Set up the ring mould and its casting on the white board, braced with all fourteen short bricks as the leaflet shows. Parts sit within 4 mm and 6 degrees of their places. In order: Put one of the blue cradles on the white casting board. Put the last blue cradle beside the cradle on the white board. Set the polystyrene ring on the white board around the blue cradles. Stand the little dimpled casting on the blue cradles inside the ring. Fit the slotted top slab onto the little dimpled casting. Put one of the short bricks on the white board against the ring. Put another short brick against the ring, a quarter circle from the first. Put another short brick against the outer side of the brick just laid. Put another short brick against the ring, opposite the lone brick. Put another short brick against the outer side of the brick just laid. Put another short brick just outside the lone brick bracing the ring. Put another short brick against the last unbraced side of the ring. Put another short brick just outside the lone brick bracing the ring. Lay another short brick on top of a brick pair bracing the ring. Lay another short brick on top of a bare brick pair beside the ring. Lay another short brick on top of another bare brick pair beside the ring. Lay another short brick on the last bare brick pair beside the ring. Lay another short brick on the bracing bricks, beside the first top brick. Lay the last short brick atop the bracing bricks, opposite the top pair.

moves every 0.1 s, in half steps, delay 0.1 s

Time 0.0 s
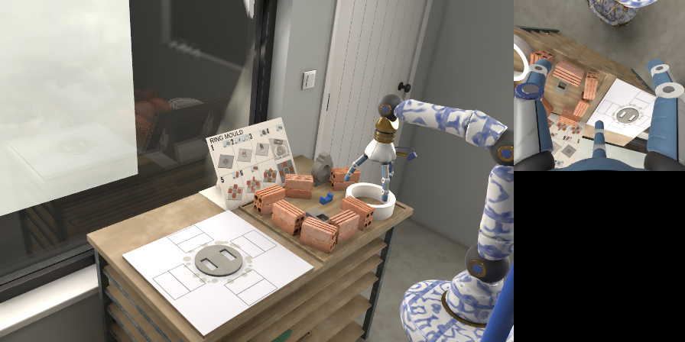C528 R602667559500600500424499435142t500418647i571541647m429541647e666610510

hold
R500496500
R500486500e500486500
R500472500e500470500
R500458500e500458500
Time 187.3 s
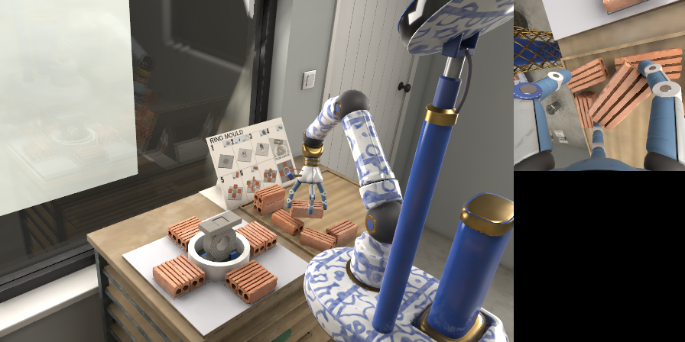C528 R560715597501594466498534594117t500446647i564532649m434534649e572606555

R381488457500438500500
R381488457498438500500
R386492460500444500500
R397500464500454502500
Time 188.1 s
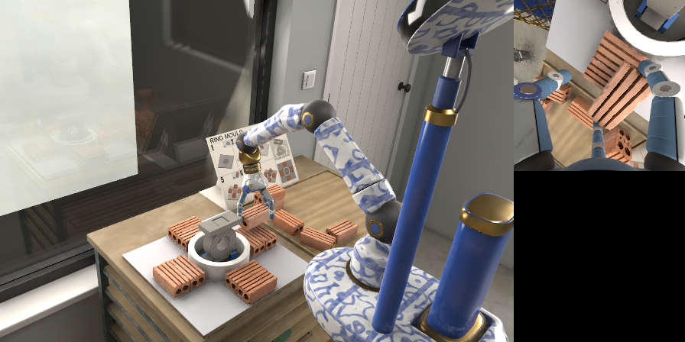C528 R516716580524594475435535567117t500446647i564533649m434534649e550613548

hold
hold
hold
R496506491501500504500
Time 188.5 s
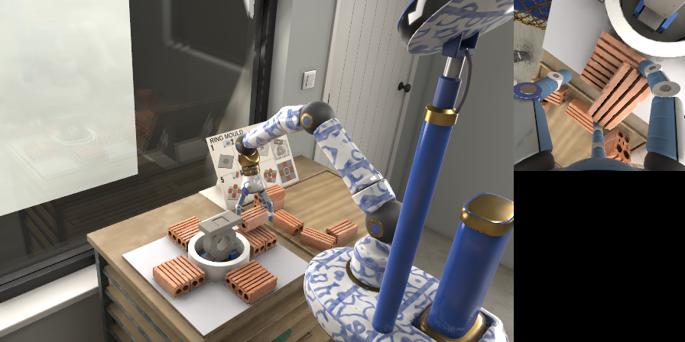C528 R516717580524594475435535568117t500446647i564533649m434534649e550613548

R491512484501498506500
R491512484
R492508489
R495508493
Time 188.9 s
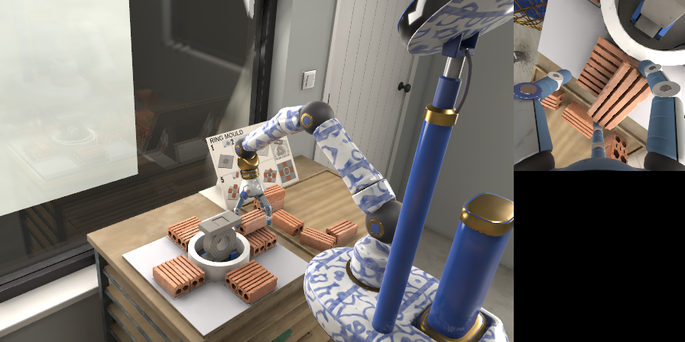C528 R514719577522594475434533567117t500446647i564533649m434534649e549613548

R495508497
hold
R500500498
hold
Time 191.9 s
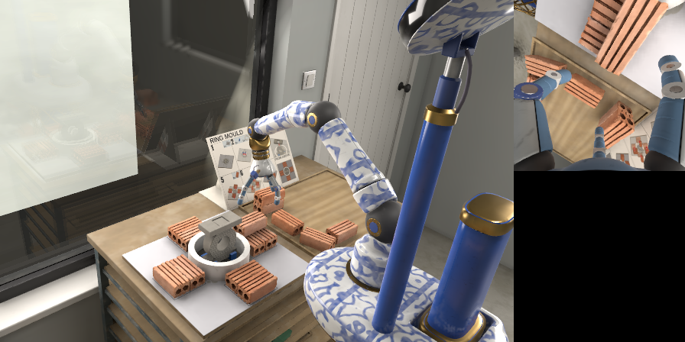C528 R521710598518596479435527571142t500446647i581546641m419547641e555615554

R541498610509506506500
R539502604509506504500
R535508593509504504500
R523520565
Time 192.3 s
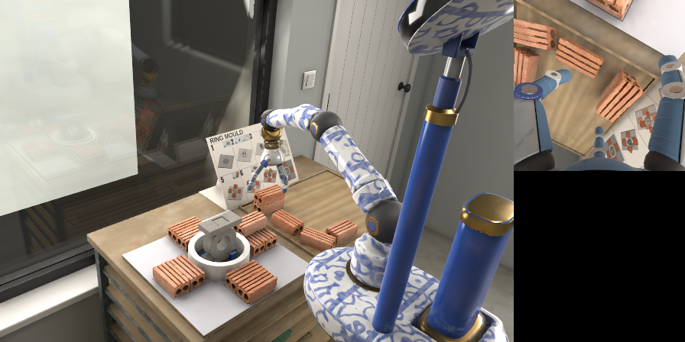C528 R530710624513598484438520576142t500446647i581546641m419547641e559626563

R511528535
R503520514
R501508504
hold
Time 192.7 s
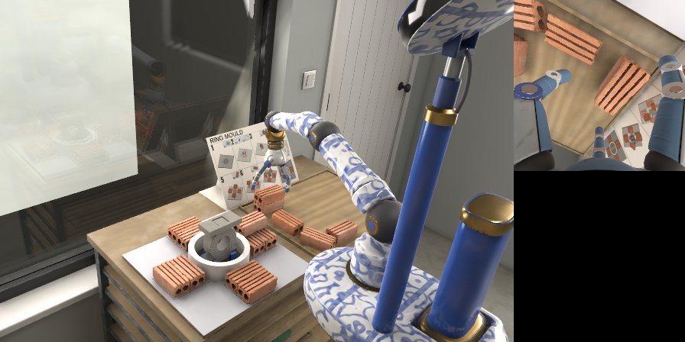C528 R533714631512598486438518576142t500446647i581546641m419547641e561636568

hold
hold
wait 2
R498500498
hold
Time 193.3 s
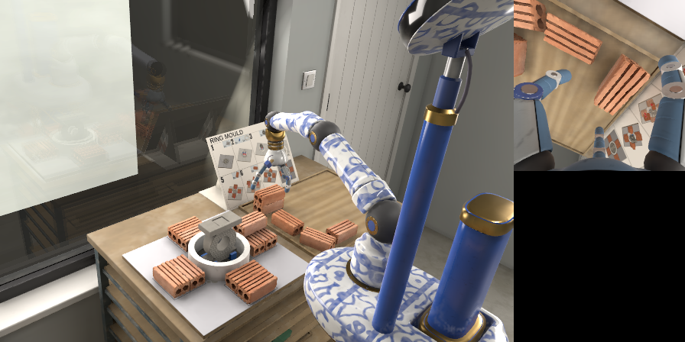C528 R533714631512598486438518576142t500446647i581546641m419547641e561635568

hold
hold
R500524498500502502500
R500548498
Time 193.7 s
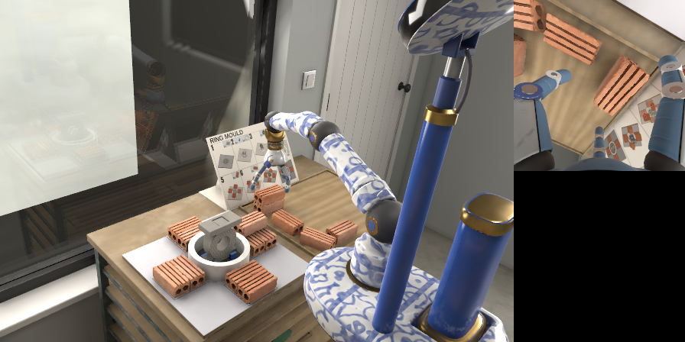C528 R532715631511598486438518576142t500446647i581546641m419547641e561635568

R500552500500500502500
R500540500
R500522500
hold
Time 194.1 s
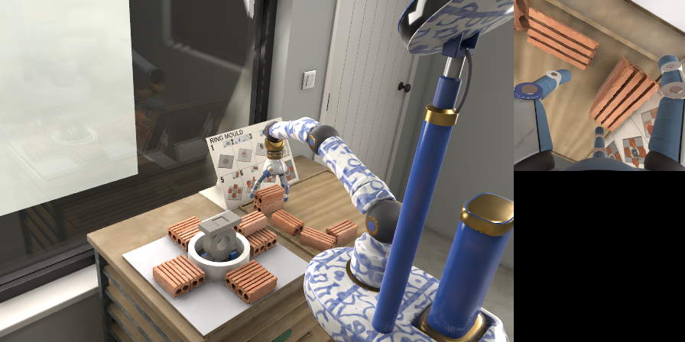C528 R532724630510598486438517576142t500446647i581546641m419547641e561639569

R500500500
hold
Ri494497503m505497503
Ri491495504m509495504
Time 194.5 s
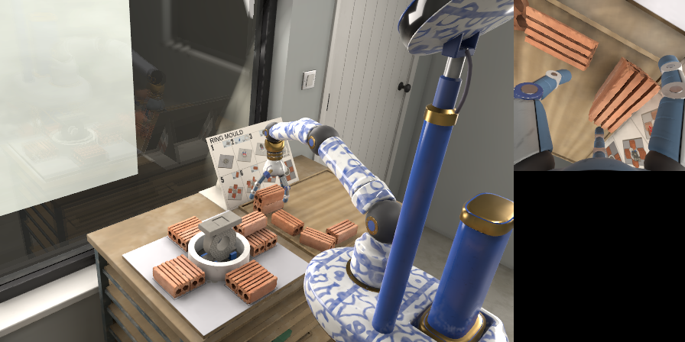C528 R532725630510599486438517576142t500446647i581546641m419547641e561639569

Ri481490509m518490509
Ri481489507m519489508
Ri481489506m519489506
Ri481489504m519489505
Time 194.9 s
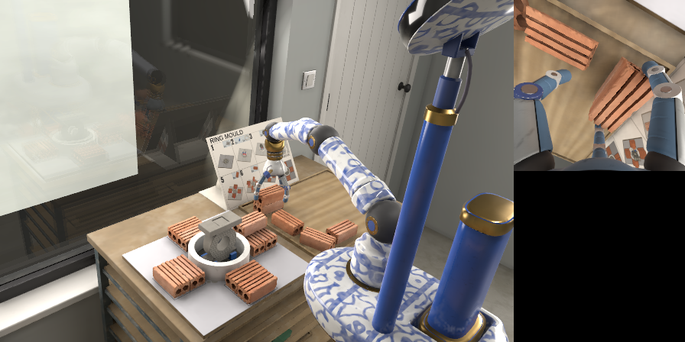C528 R532725631510599486438517576121t500446647i565537649m433538648e561639569

Ri480491504m520491504
Ri479493503m522494504
Ri479496503m523497504
hold
Ri480497503
Rm523496504
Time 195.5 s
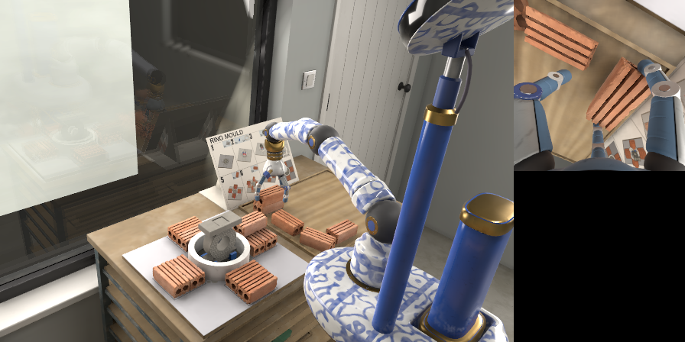C528 R532725631510599486438517577116t500446647i564532649m435533649e560639569

hold
R500496500
R500484500
R500472500
R500460500
R500458500
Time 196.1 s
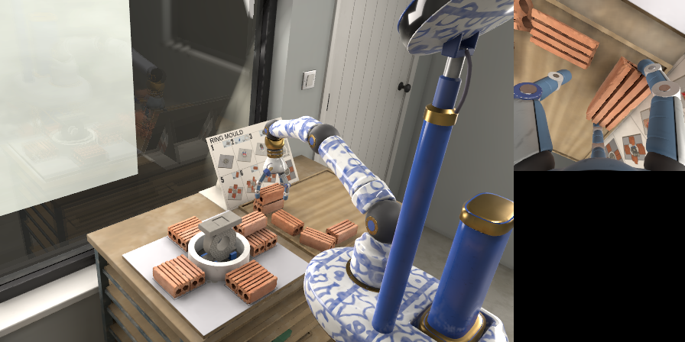C528 R532721631510599486438517576116t500446647i564531649m435533649e561638569

R500472500
hold
hold
hold
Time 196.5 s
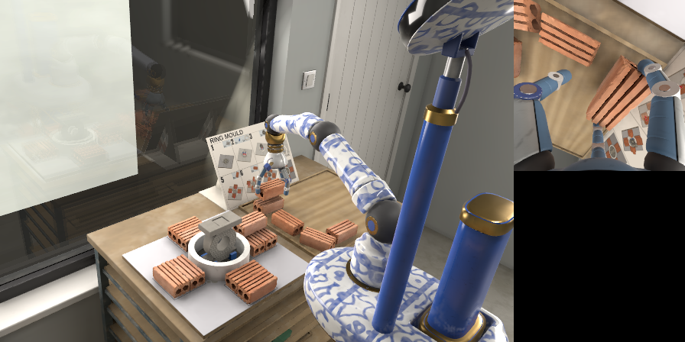C528 R532717631510598486438517576116t500446647i564531649m435533649e561636568

R498468482500496500500
R496444462502490500500
R495444424502474502500
R494462391500458500500e515382434
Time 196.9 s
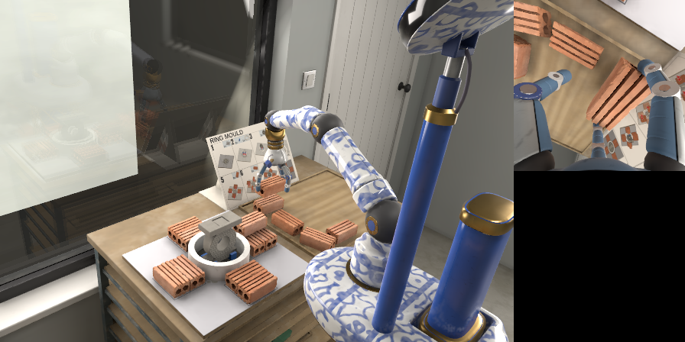C528 R532710625511599488434517573116t500446647i564531649m435533649e561628565

R493470373498448500500
R490474369498444500500
R490476369500444500500
R488476370500444498500
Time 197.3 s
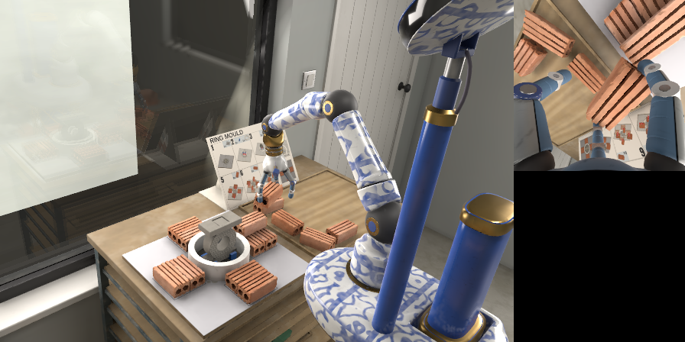C528 R531705599515599493411516544116t500446647i564531649m435533649e564605550

R486476370498444498500
R484478371498442498500
R484478371498442500500
R482476371498444500500
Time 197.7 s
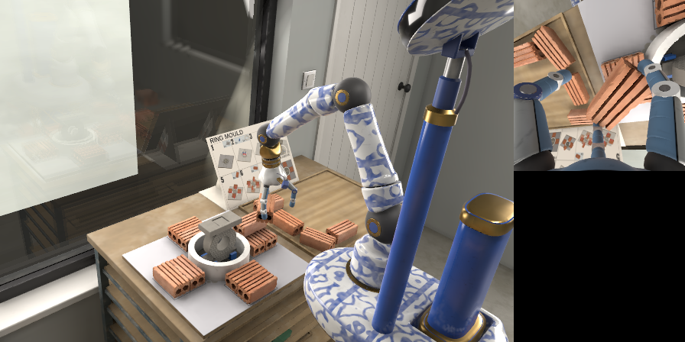C528 R528701572517599500402517504116t500446647i564531649m435533649e567591534

R480478371498444498500
R478478372498444498500
R476478372498444500500
R477482374498444500500
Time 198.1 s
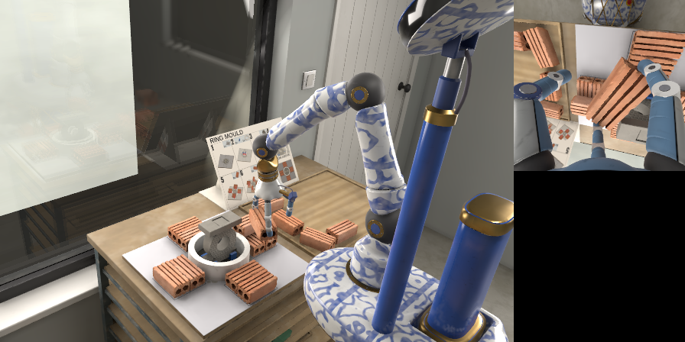C528 R525697545516598507408518464116t500446647i564531649m435533649e571584519

R477510386498448498500
R479542406498454498500
R485578444496470501500
R494596479496486503500
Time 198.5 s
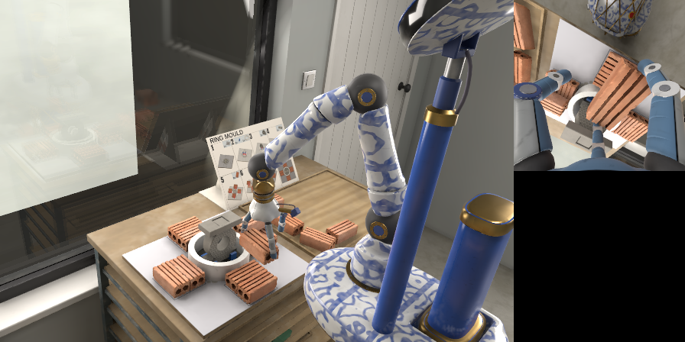C528 R520702524513598513427519435116t500446647i564531649m435533649e571582511

R499584496
R500558498
R500528498498500500500
R500508500
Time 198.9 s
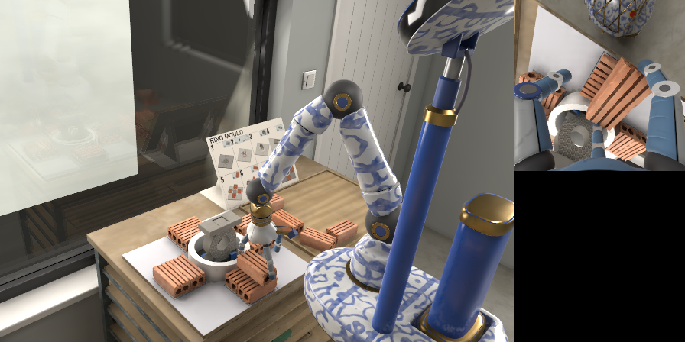C528 R520718523513598513429518432116t500446647i564531649m435533649e558588516

hold
hold
R500498500
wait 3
R497506507498500502500
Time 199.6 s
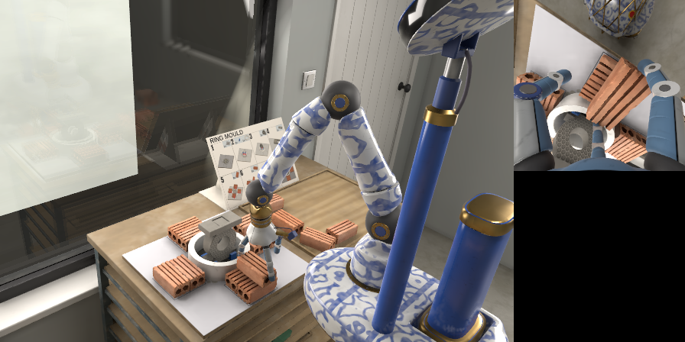C528 R520719523513598512429518432116t500446647i564531649m435533649e557589517

R494514511497500505500
R494514511
R495508507
R497506505
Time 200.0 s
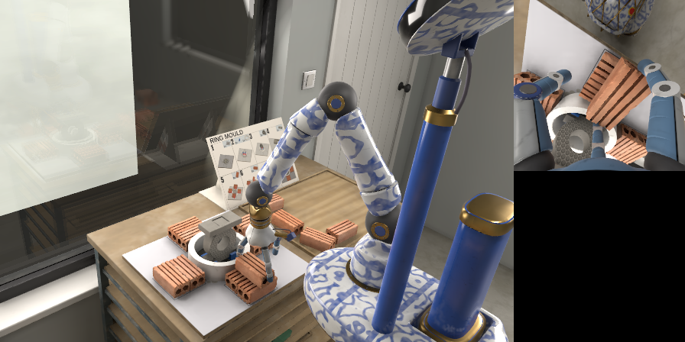C528 R519721525511599511429516432116t500446647i564531649m435533649e556591519

R496506503
hold
hold
hold
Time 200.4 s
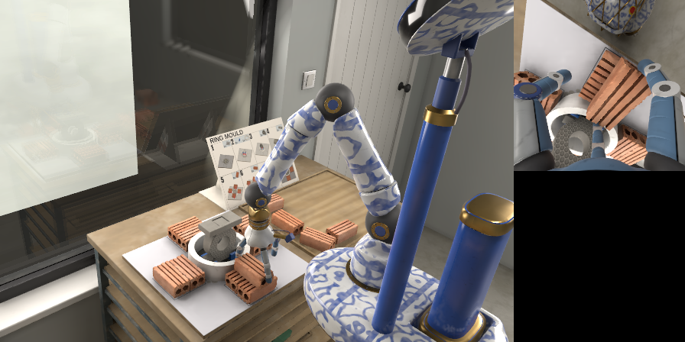C528 R518723525511599511429516432116t500446647i564531649m435533649e554592520

R500498500
hold
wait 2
Ri506504499m493504498
Ri507504499
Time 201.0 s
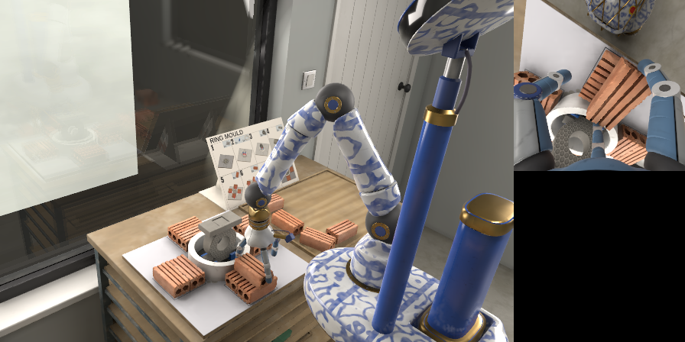C528 R518723525511599511429516432116t500446647i565532649m435533649e554592520

Ri507504498m492505497
R502500500i508505497m492505497
Ri509508495m492507496
Ri505507496m495506497
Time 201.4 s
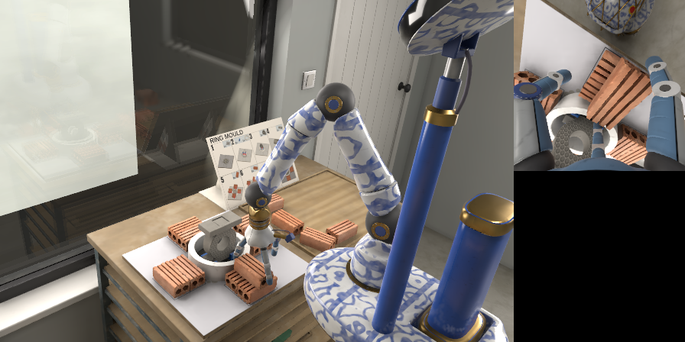C528 R518723525511599511429516432132t500446647i574538647m425539646e554591520

Rm499504498
Ri500503499
hold
hold
hold
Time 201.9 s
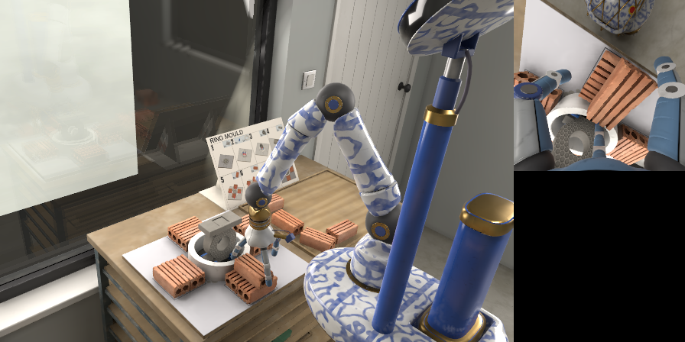C528 R519723525511599511429516432139t500446647i578544644m423544644e554592520

R500482502
R505464507
R524454528502498498500
R545458550503496495500
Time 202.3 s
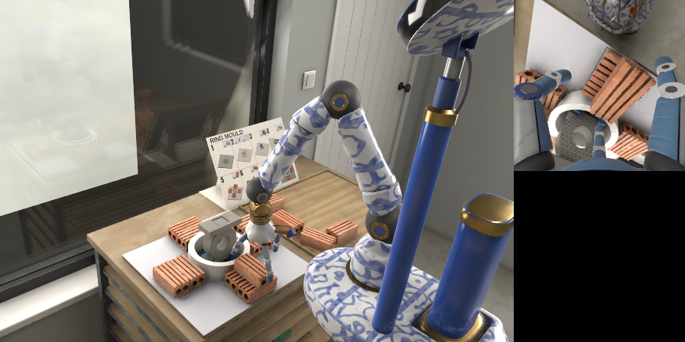C528 R519718526511599511429516432139t500446647i578545644m423544644e558590519

R561478571505492495500
R572498583505490495500
R577506591505488493500
R579508590507488493500
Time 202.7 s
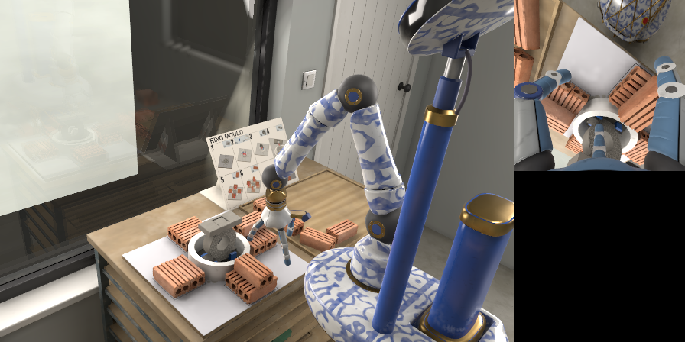C528 R533714542513598514434520428139t500446647i578545644m423544644e567585520

R581508590509488494500
R579506590509488494500
R579506590507488495500
R579508590507488495500
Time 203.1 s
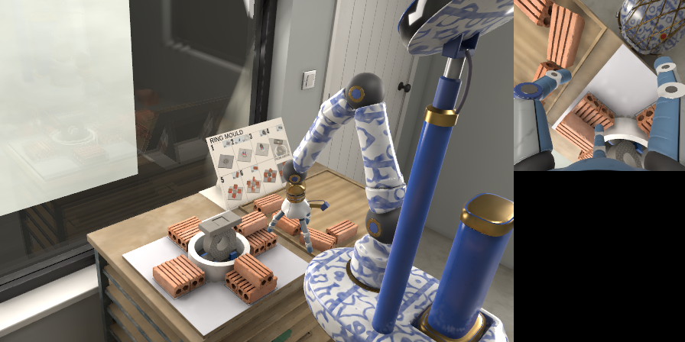C528 R550716561516597520441526423139t500446647i578545644m423544644e573585524

R579508590509488494500
R577508589509488494500
R574512585509490494500
R566516576507492496500
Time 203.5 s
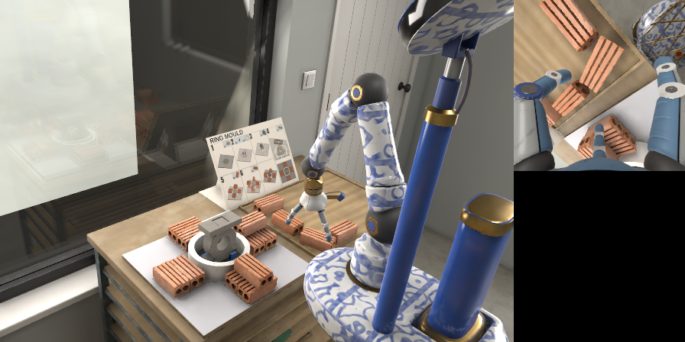C528 R566718580517595526449531420139t500446647i578545644m423544644e577587531

R545524552505494497500
R524528528
R506520511
hold
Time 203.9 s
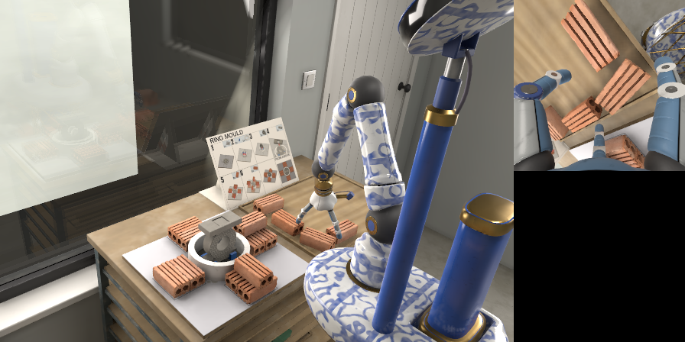C528 R575723590518594529452534419139t500446647i578545644m423544644e577591538

R500500500
hold
hold
R502524502500502500500
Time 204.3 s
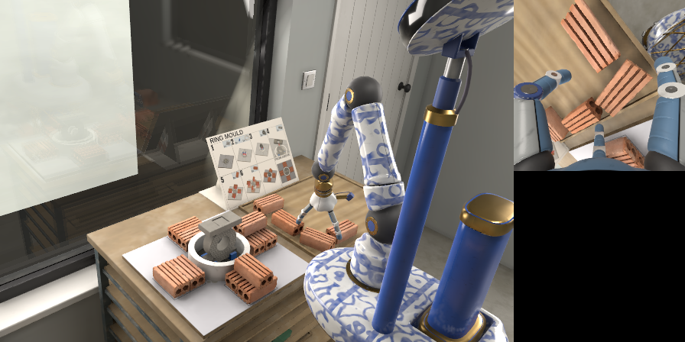C528 R575723590518594530452535419139t500446647i578545644m423544644e576591539

R506548501500502502500e456532527
R504552501e444536524
R502540500e445532513
R500522498
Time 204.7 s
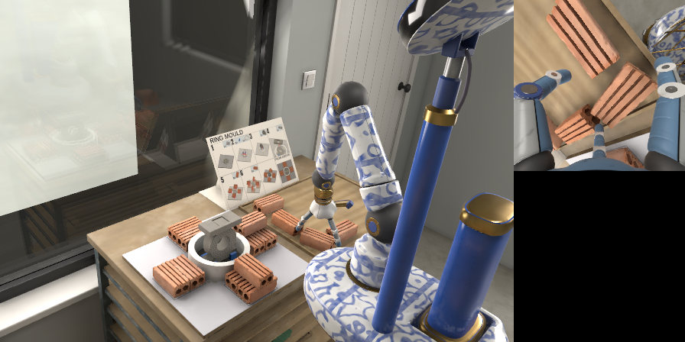C528 R575732590518594530451534420139t500446647i578545644m423544644e569596543

hold
hold
hold
Ri494497503m506497503
Ri494497502m508496503
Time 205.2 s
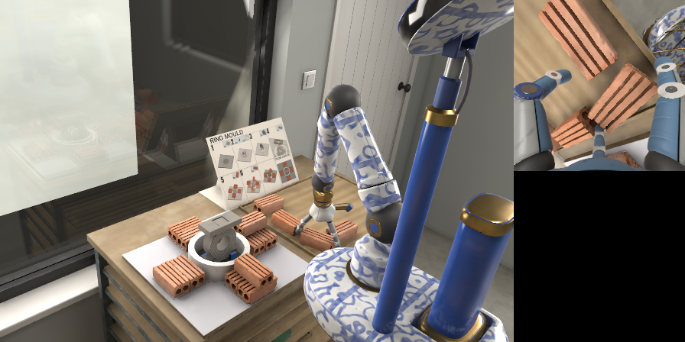C528 R575734590517594530451535420139t500446647i578545644m423544644e564599543

Ri481489508m519489508
Ri481489507m519489506
Ri481489505m519489505
Ri480490504m520490504
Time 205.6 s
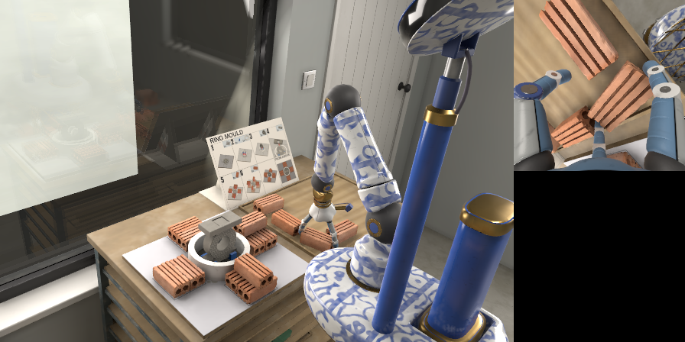C528 R575734590517594530451535420121t500446647i566537649m434537649e564599543

Ri480492504m522493504
Rm523496504
Ri480496504m523498503
hold
